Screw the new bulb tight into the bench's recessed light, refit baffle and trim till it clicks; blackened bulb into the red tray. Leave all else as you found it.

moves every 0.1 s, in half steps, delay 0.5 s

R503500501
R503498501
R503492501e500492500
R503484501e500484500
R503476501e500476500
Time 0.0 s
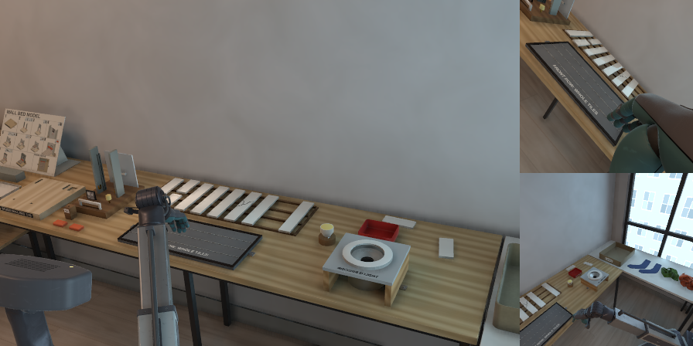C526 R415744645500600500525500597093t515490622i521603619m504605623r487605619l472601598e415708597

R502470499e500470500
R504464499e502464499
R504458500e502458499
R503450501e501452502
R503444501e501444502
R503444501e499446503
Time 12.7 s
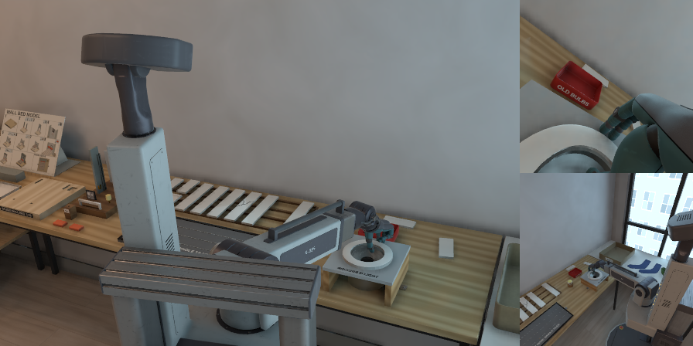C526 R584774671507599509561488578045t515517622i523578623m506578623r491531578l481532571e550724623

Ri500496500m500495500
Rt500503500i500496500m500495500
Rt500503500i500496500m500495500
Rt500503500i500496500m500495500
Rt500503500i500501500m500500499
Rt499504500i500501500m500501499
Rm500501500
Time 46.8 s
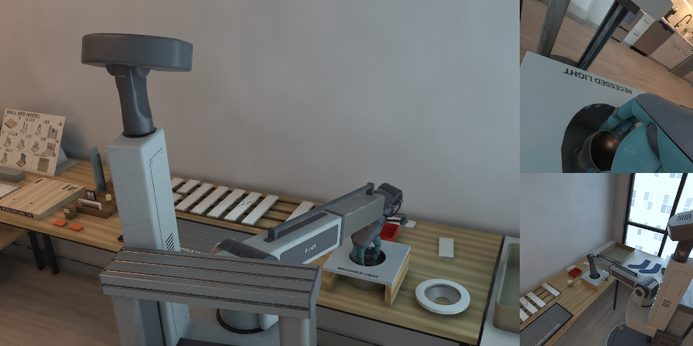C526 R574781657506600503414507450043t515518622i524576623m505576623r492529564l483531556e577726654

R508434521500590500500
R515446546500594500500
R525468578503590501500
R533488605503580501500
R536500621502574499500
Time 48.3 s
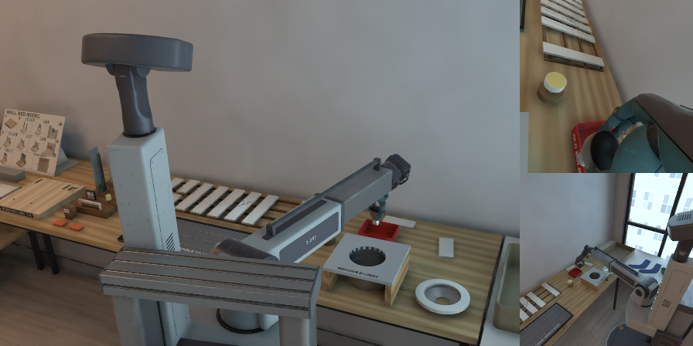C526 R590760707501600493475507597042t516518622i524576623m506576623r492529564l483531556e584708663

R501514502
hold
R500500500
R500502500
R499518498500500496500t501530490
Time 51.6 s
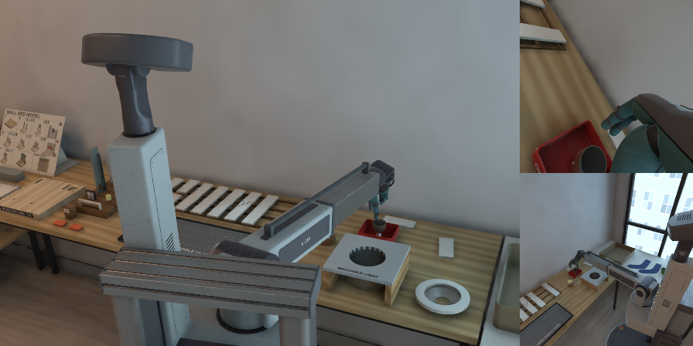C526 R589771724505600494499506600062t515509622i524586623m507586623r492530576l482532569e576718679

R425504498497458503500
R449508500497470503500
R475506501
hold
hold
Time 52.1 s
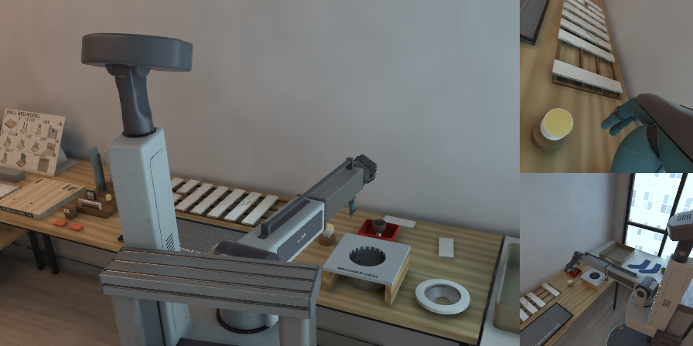C526 R560769723506600496448507585062t515509622i524586623m507586623r491532578l482533570e563716682

R500502500501498502500
hold
R502500499500500500500
R500502500
R496518495
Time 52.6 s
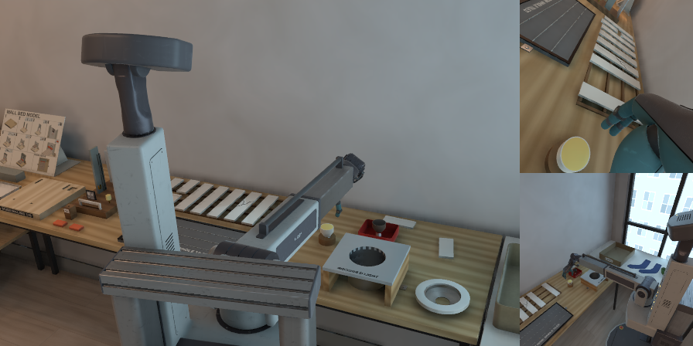C526 R548770723506600495430507571062t515509622i524586623m507586623r491532578l482533570e557716687

R491538488
R491558486
R491568488
R495554493
R497536499
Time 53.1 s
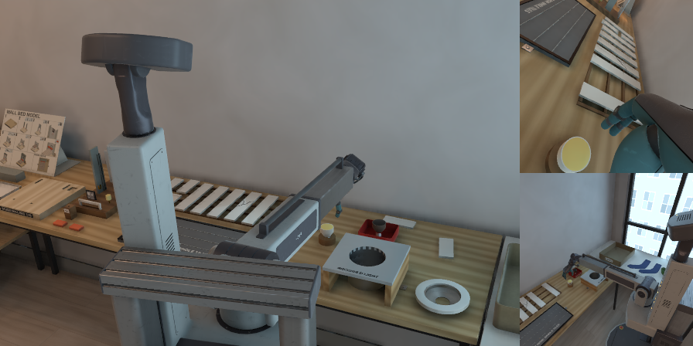C526 R548770723505600495429507570062t515509622i524586623m507586623r491532578l482533570e557717686

R500516500
hold
hold
hold
hold
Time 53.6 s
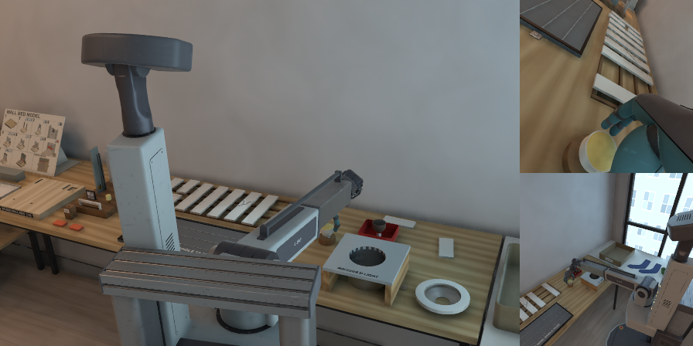C526 R546784720505600495429507570062t515509622i524586623m507586623r491532578l482533570e555729684

hold
hold
R500498500
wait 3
Rt500503500i500496500m500496500
Rt500504500i500494500m500495500
Rm500495500
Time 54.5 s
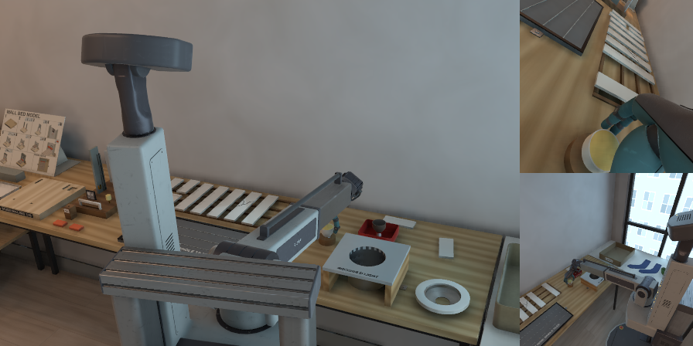C526 R546785720505600495429507570062t515509622i524586623m507586623r491532578l482533570e555730684

Rt500503500i500495500m500495500
Ri500495500m500494500
Rt500503500i500495500m500494500
Rt500503500i500495500m500494500
Rt500499500i500495500m500499500
Rt500506500i499497500m500496499r500500499l501500500
Rt501519496i499493499m499491497r500499496l501499497
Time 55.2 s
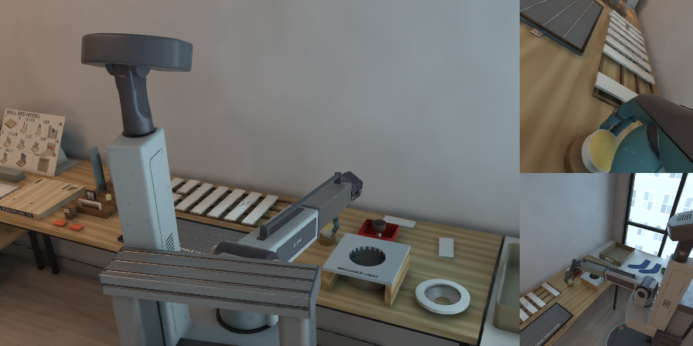C526 R546785720505600495429507570052t515513622i524580623m507580623r491532578l482533570e555730684

Rt502530492i498487498m499485495l502499496
Rt502530491i498485497m499484495r500499496
R502496499t502530491i498483497m500482494r500499496l502499496
R502486499r500499496l501499496
R502470499r500499496l501499496
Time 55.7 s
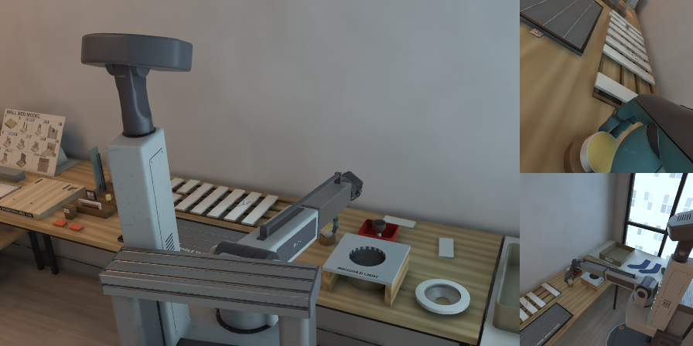C526 R546785720505600495429507570046t515514622i524575623m506576623r491532578l482533570e555730684

R500450500r500499496l501500496
R500426500r500499496l501500496
R502404499t501530491r500499496
R512406476498492501500r500499496l500500498
R528432438498480501500r500500496l500500498
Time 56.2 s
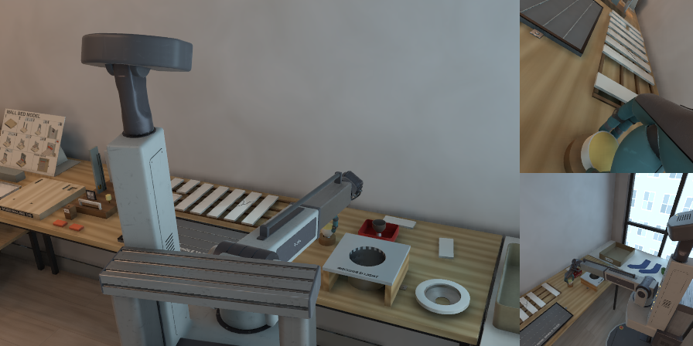C526 R546784720505600495429507570043t516517622i523574623m506575623r492530573l483531564e555729684

R542466407500470500500
R549488392501464502500
R553500384498460501500r500500497
R553504384498460501500
R553504384498460501500
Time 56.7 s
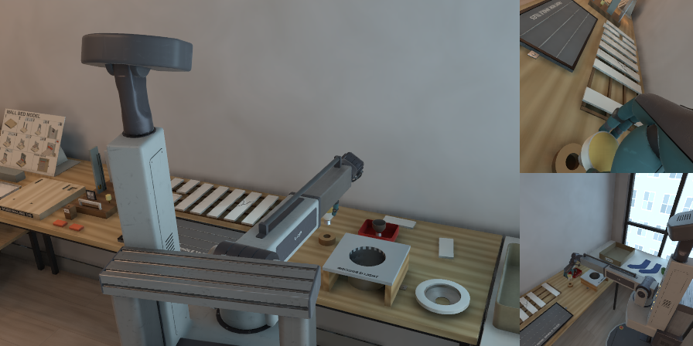C526 R547765718506600495428507569043t515517622i524574623m506575623r492528568l484530558e556712682

R553504384498462501500
R552504387498462501500
R548504395497464499500
R539502411497468499500
R531502433498476501500
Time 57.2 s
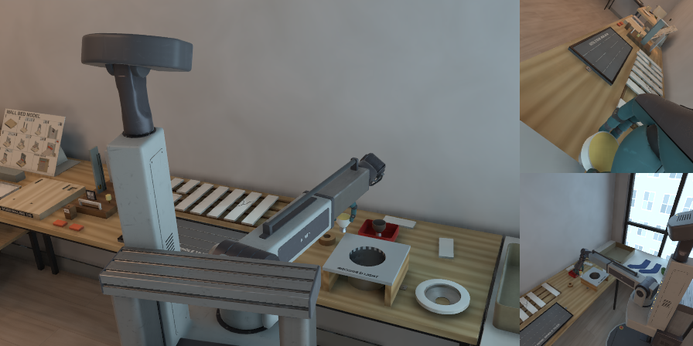C526 R559760691507600498410507543043t515517622i524574623m506575623r492528565l483530556e568708663

R520502461496486501500
R509504484
R503502497497498499500
hold
hold
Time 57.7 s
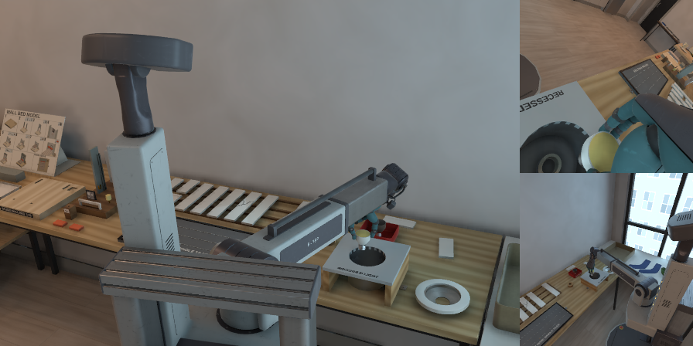C526 R571760663507600500401507512043t515517622i524574623m506575623r492528564l483530556e579708645

R500512500500488500500
R500524500500472500500
R500540500501454497500
R500552500500440496500
R498558501501436497500
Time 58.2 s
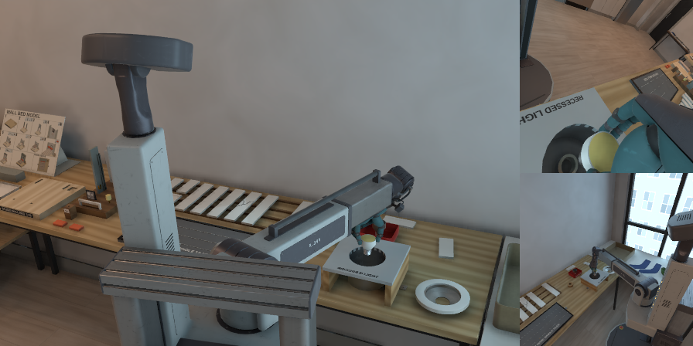C526 R574761657507600499400507505043t515517622i524574623m506575623r492528564l483530556e581709642

R500554500501444497500
R500544500499466498500
R500532500499486498500
R500524500
R500520500
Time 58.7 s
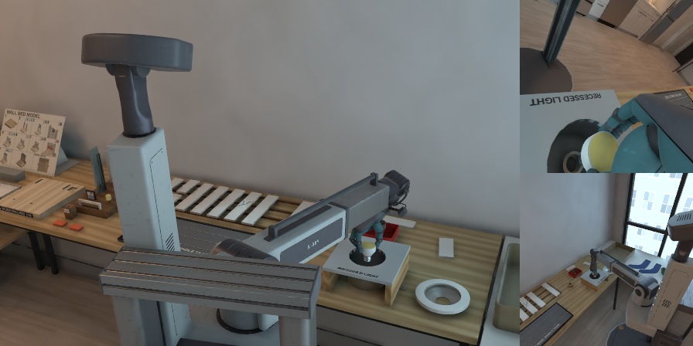C526 R574769657509600503404509475043t515517622i524574623m506575623r492528564l483530556e579715648

R501516502
R501514502500508500500
R499508503500548500500
R497506503500590500500t504531490m500483495
R499506503500612500500
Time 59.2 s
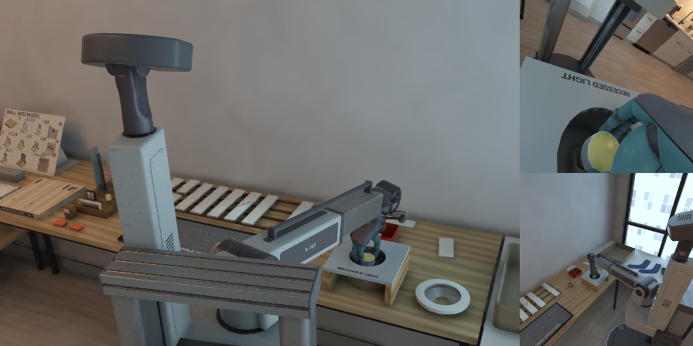C526 R574780657509599505414510449043t515517622i524574623m506575623r492528564l483530556e575724653

R500504504500618500500
R500504504502618499500
R501506504502618499500
R501506504502618499500
R504504505500618500500
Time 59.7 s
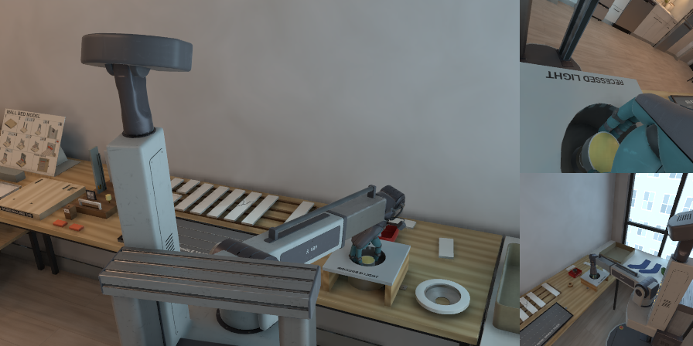C526 R573782657510599502403511479043t514516622i524573623m506575623r492528564l483530556e578726648

R505504502499618498500
R505506502499618498500
R504506500501618497500
R506504500501618497500
R506504500499616498500
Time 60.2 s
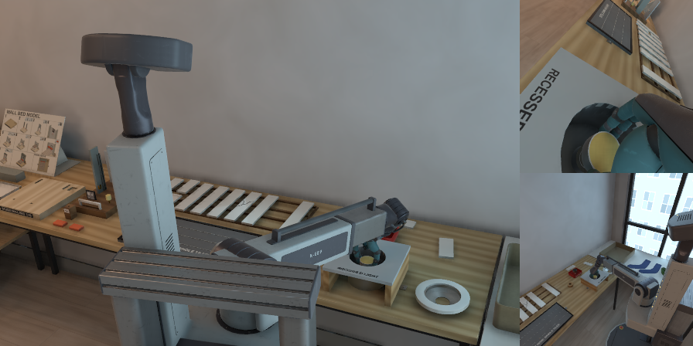C526 R573782658507599492434510574042t514517622i524573623m506575623r492528564l483530556e573726627

R504506499499614498500
R504506499499612498500
R504504499497616499500
R505504496497618499500
R505504496497618499500
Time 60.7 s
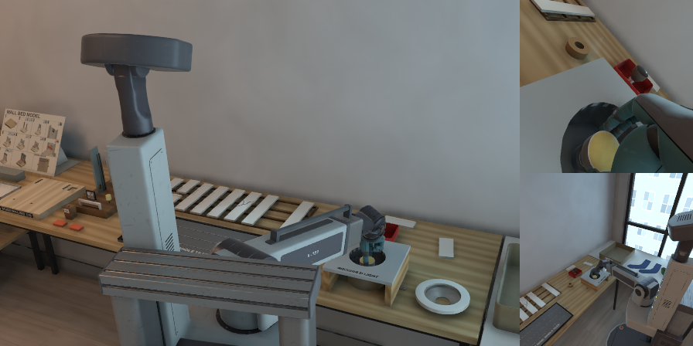C526 R574782659496599490533510594043t516517622i524574623m507575623r492528564l483530556e554725619

R503504497497618499500
R502504495497618499500
R502504495498616501500
R500504496498616501500
R500504496498618501500
